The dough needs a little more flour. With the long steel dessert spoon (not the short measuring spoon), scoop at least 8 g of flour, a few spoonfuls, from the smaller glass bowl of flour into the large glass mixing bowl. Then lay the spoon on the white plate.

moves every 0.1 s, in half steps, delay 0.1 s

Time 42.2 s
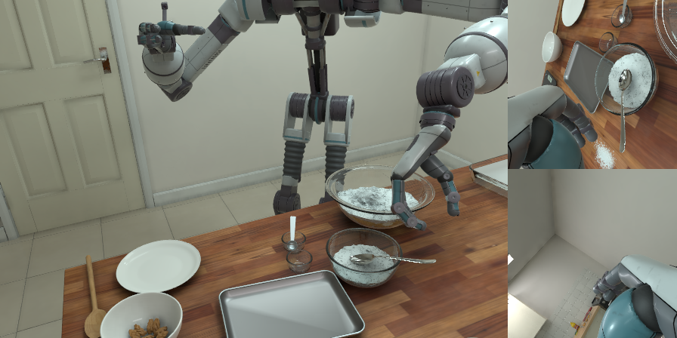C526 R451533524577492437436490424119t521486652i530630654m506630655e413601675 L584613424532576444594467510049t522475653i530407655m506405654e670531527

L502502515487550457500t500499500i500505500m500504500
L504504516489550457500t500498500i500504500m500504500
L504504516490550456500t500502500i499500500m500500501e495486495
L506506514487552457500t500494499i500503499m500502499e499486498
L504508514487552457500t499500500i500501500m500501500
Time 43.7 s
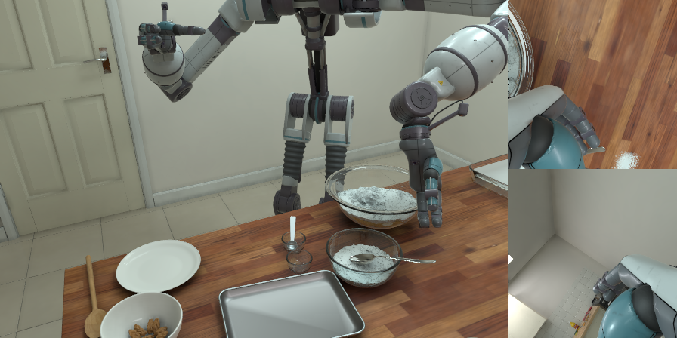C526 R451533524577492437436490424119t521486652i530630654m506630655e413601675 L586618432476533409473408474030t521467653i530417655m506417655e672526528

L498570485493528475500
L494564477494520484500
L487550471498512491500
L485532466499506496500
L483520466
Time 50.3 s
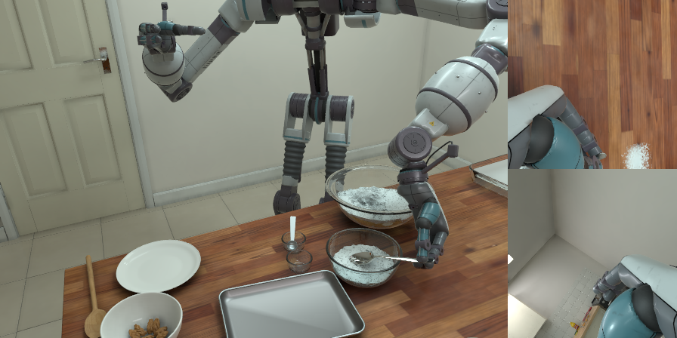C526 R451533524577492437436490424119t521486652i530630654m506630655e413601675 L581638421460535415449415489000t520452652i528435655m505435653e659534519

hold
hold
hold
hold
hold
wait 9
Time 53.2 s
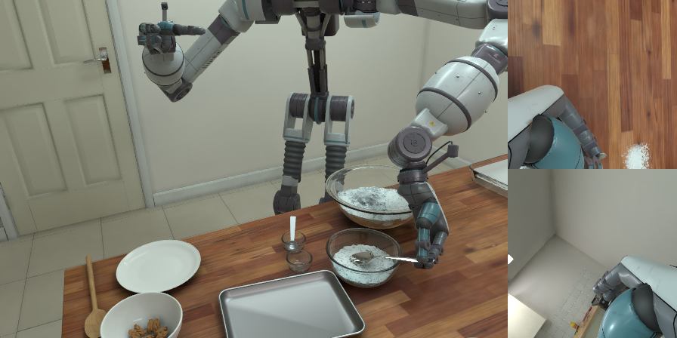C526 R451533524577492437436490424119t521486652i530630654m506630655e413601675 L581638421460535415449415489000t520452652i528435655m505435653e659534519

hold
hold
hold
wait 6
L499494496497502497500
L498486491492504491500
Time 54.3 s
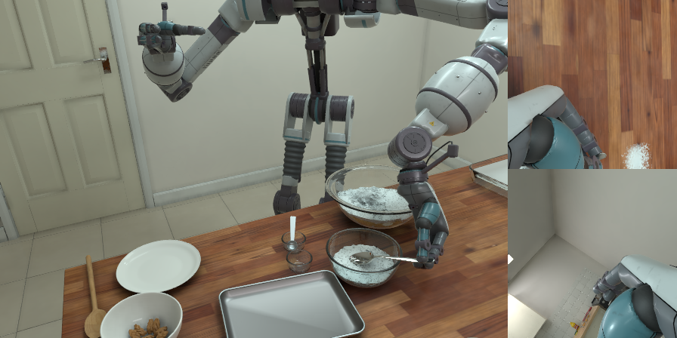C526 R451533524577492437436490424119t521486652i530630654m506630655e413601675 L581638420460535415449415489000t520452652i528435655m505435653e659534519

L498474487485506485500e491492493
L497466480480510482500e491490493
L494458477475512478500t504474489i501521490m501506497
L493460479475512478500
L488472484476512481500
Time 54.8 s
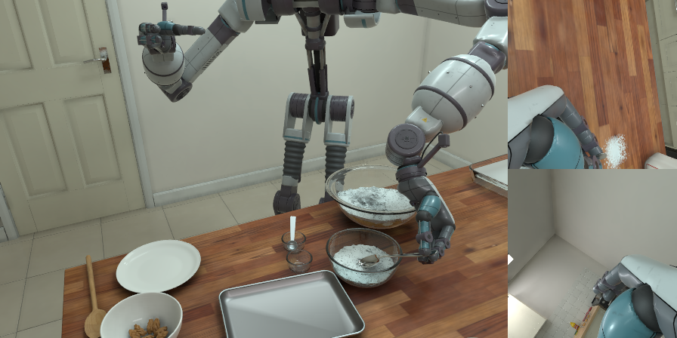C526 R451533524577492437436490424119t521486652i530630654m506630655e413601675 L580629416458527413437423507000t521452652i529436654m505435653e657532518

L486488490478512483500i499519491
L484512499487510494500
L485532508496506505500
L486538513504504516500i501521490
L486536513509504521500
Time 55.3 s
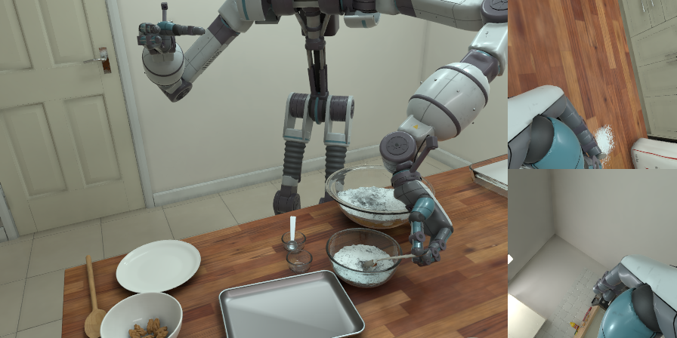C526 R451533524577492437436490424119t521486652i530630654m506630655e413601675 L576630415452520414434428520000t520452652i527435654m506436653e655535517

L491528510514504525500
L496524507517504528500i496517492
L502514499518502530500
L506506493520502533500
L508502494520502531500i501521490m501507496
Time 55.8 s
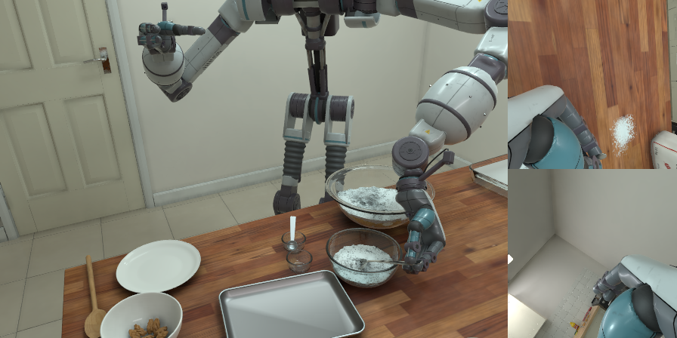C526 R451533524577492437436490424119t521486652i530630654m506630655e413601675 L574636417446518418454412511000t520451652i526435654m505434653e659538519

L511500499520502531500
L512492503518498532500
L516488509518494532500t505474489i496515494m501511495
L518484516517490530500i495512495m501512494
L519478520517488530500i497514494
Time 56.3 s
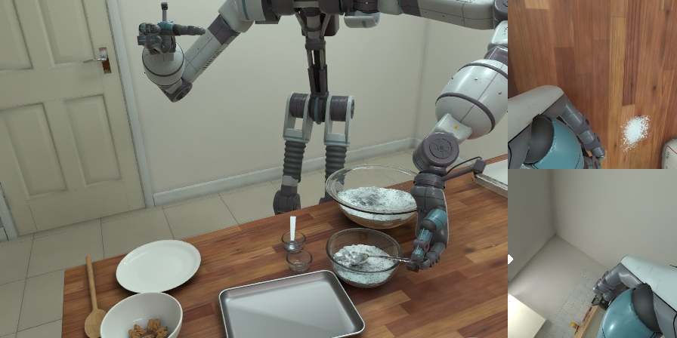C526 R451533524577492437436490424119t521486652i530630654m506630655e413601675 L577635417443515419481402495000t519451652i530437654m506432654e665535523

L519478522517486530500t508474490i499518492m500512494
L514478523517486530500
L510482522516488525500
L507482519512490522500t510473489i502518491
L502488513510492517500
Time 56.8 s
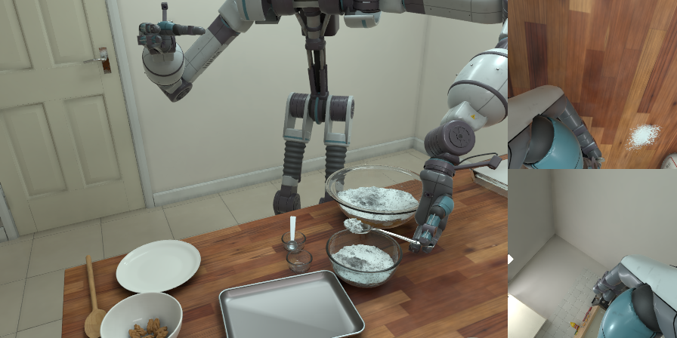C526 R451533524577492437436490424119t521486652i530630654m506630655e413601675 L581629423450514415507402480000t517452652i526438654m505433654e673532529

L502492509506496510500
L501496504503500505500i499515493m502510495
hold
hold
Lt509473489m500512494
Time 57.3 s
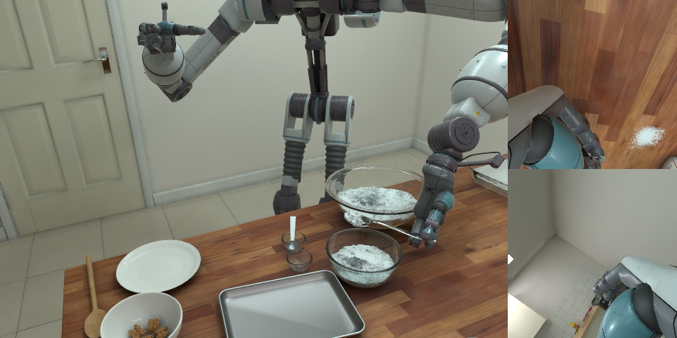C526 R451533524577492437436490424119t521486652i530630654m506630655e413601675 L582628424451514414514404477000t519452652i531438654m506433654e675530531

hold
hold
hold
hold
hold
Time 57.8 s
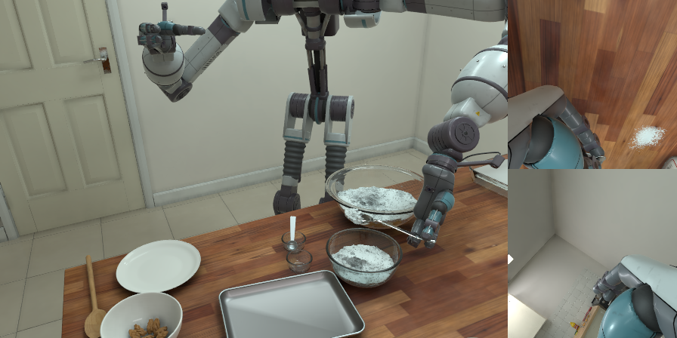C526 R451533524577492437436490424119t521486652i530630654m506630655e413602675 L582628424451514414514404477000t519452652i531438654m505433654e675530530

Lt510473489m502510495
L499498502
L504496507t510473489m501511494
L510492517500498500500
L518484530
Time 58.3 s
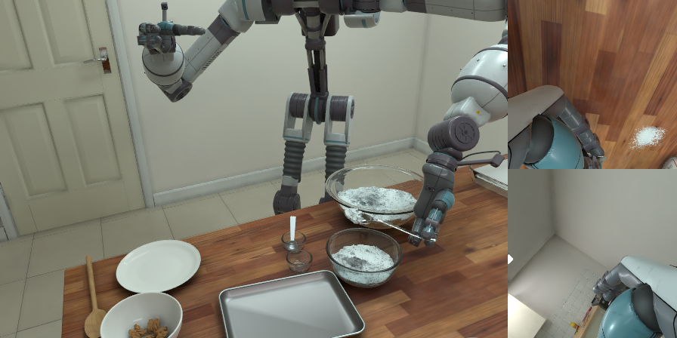C526 R451533524577492437436490424119t521486652i530630654m506630655e413601675 L582627425451514414514404477000t519452652i531437654m506433654e676530531

L526478547
L536474564501498498500t511473488
L540478580504498495500
L543482589505500491500
L544486594507500490500
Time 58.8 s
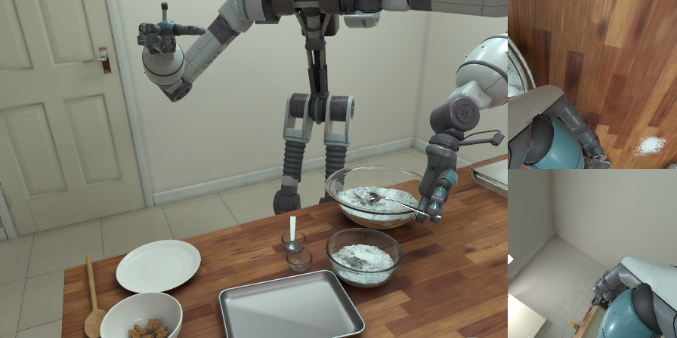C526 R451533524577492437436490424119t521486652i530630654m506630655e413601675 L590622441453516413512404476000t520452652i531437654m505433654e687528542

L543488597508500488500
L540488594508500486500
L535488583514496479500
L529488565520494474500
L518488545523494471500
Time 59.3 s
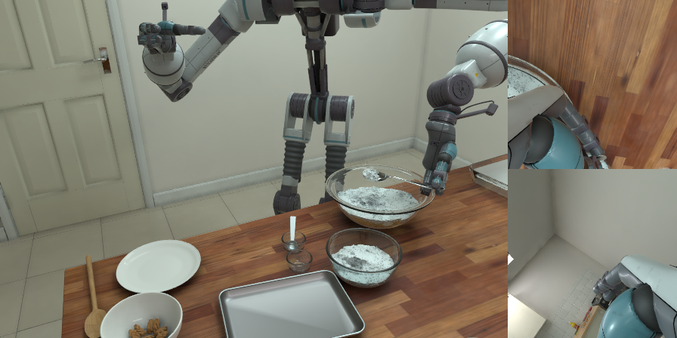C526 R452533524577492437436490424119t521486652i530630654m506630655e413601675 L601619465459531414498406467000t520452652i531437654m505434654e700526559

L512492530525494470500
L505490518525492470500
L502488513525490470500t512473489e465488446
L501488513526490468500
L499486510526492468500
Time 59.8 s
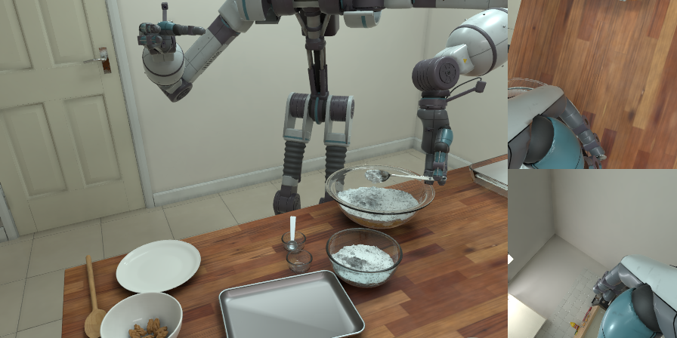C526 R452533524577492437436490424119t521486652i530630654m506630655e413602675 L605617472475557422477418447000t520452652i531437654m505434654e697524555

L497488510528492468500
L495486505525490470500
L493488504525490470500
L493488504525490470500
L491488504526492468500
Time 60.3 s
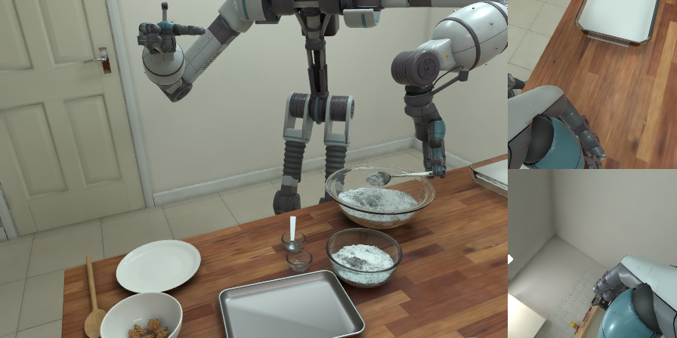C526 R451533524577492437436490424119t521486652i530630654m506630655e413602675 L605615476499577436462441429000t521452652i531437654m505434654e685521540

L489488503526492468500e426486433
L485490500526490468500e421486434
L486490498525490470500m502511494e418488437
L484494498525490470500
L484494498525492470500
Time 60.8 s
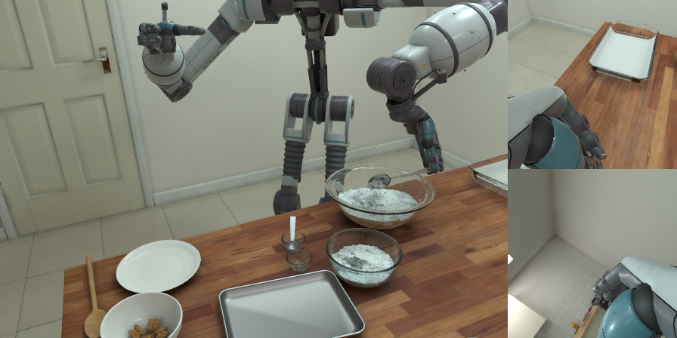C526 R451533524577492437436490424119t521486652i530630654m506630655e413602675 L604613477525586456455469416000t521452652i531437654m506434654e668518524

L482494497523492469500m500512493
L485496496522492473500
L487498496516494480500
L492498498510496486500
hold
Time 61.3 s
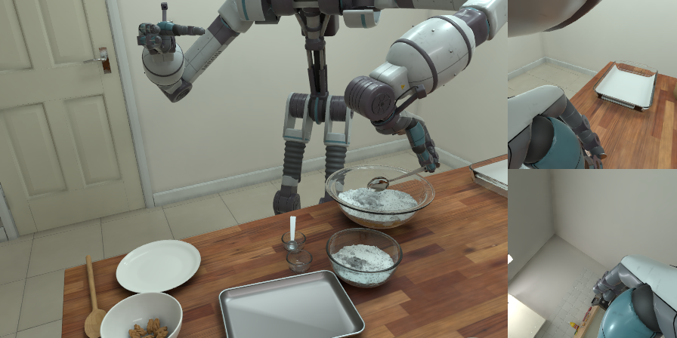C526 R451533524577492437436490424119t521486652i530630654m506630655e413602675 L601611477546585473457495410000t522452652i531436654m506435653e649519513

hold
L500500500
hold
L499500498500502500500
L496496493496504501500
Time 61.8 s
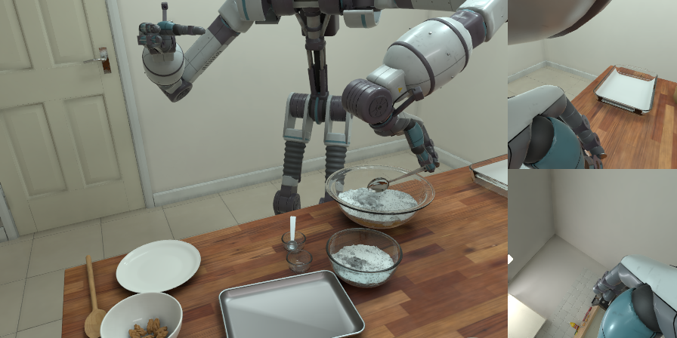C526 R451533524577492437436490424119t521486652i530630654m506630655e413602675 L601611477548584474457497410000t522452652i531436654m506435653e647519512

L492490485491508502500
L485480471485516502500
L480474461478522504500e494476498
L478474454474526505500
L478476452474526505500
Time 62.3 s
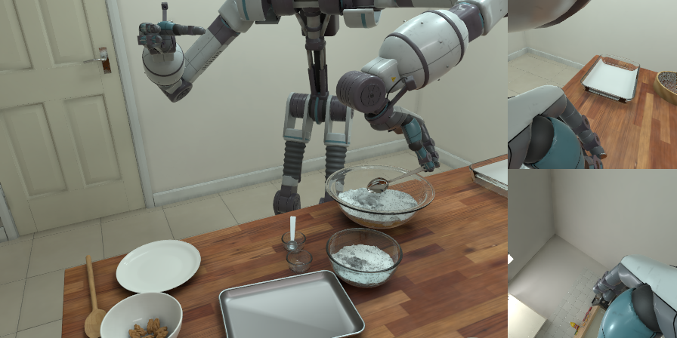C526 R451533524577492437436490424119t521486652i530630654m506630655e413602675 L597607470542580458446485417000t522452652i531436654m506435653e646517512

L481484449473528507500
L484488448473528507500
L488494447475530507500
L490500447475530507500t511473489i498518492m501510495
L493504446475530507500e518496509
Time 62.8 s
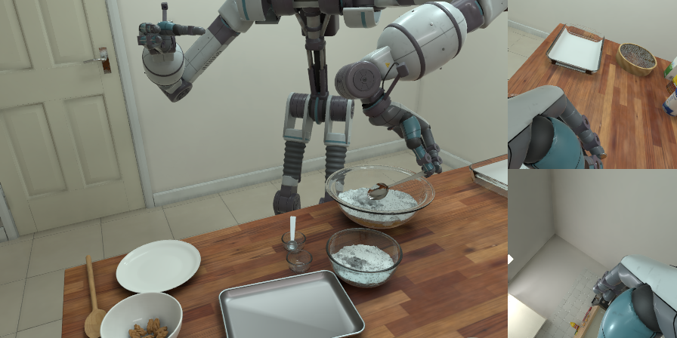C526 R451533524577492437436490424119t521486652i530630654m506630655e413602675 L592603455524570432429465439000t522452652i531436654m506435653e648513513

L493506446474530509500e521498512
L493508446474530509500e525502513
L494510446474530509500
L496514447474530509500
L495510445474530509500
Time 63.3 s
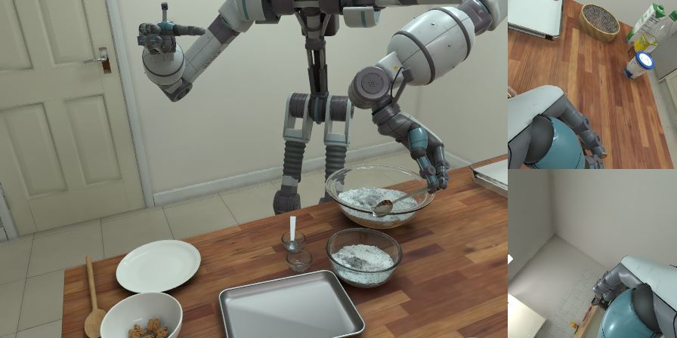C526 R451533524577492437436490424119t521486652i530630654m506630655e413601675 L589605440500553415420449468000t523452653i533436655m506435653e653514515

L494512446477532508500e534526518
L496514447477532508500e538538521
L496520449476530510500
L495526453476530512500
L494548463480528513500
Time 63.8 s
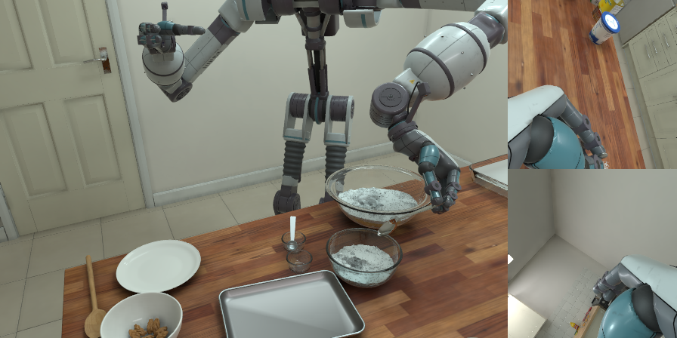C526 R451533524577492437436490424119t521486652i530630654m506630655e413601675 L586608425473534410420439501000t523452653i533436655m506435653e661520519

L495566474484524514500t510473488i496519491m501510494
L496578491490518514500
L495578503496512513500
L493568510501508513500
L487556515503506511500i493519491
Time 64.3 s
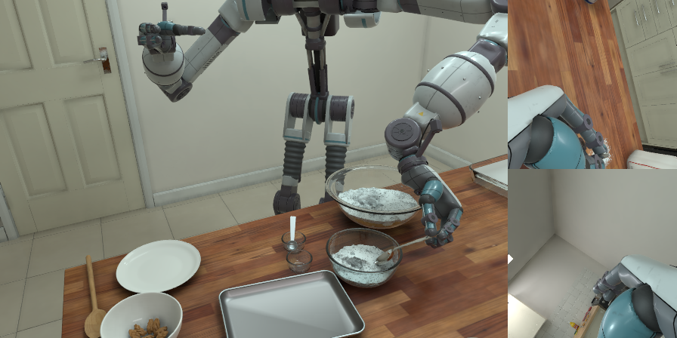C526 R452533524577492437436490424119t521486652i530630654m506630655e413601675 L583624421455520413430432520000t525452653i536437654m507436653e662530520

L485546515506504514500
L485540515509504519500
L488532511514504525500e509504507
L493526509517504528500t504474489i502520491m500506496
L499516502518504530500
